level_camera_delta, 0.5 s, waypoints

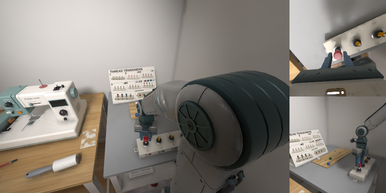R 6 533 367, 0 100 0, 99 0 -10, 36. Base. Camera 633, 0 57 82, 100 0 0

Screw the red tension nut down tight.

R500500500500475500464 B500500500
